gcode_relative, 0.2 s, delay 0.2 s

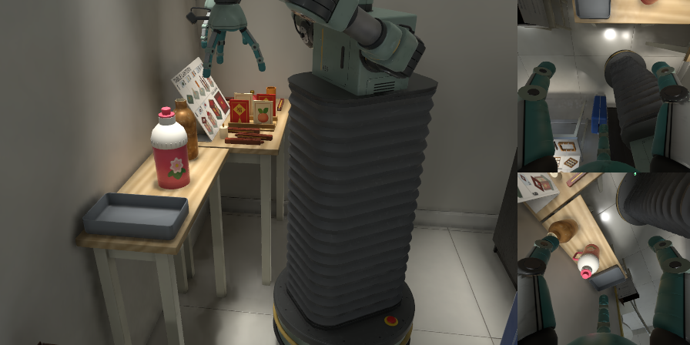R 363 -273 1204, 0 0 -100, 0 100 0, 139, tips 0 -78 147, 67 39 147, -67 38 147. L 448 70 1203, 0 0 -100, 0 -100 0, 142, tips 0 82 147, 71 -41 147, -71 -41 147. Base. Camera 789 1143 1465, -32 -83 -45, -93 37 -2

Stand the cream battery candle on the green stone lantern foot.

T1 G91 G1 X-7.8 Y-33.2 Z-38.9 A0.2 B0.1 C-1.0 S106.1
T1 M100 (thumb) 0.0 3.9 0.7
T1 M100 (index) -7.8 -5.1 0.7
T1 M100 (middle) 7.8 -3.9 0.7
T2 G91 G1 X-0.2 Y-1.5 Z0.2
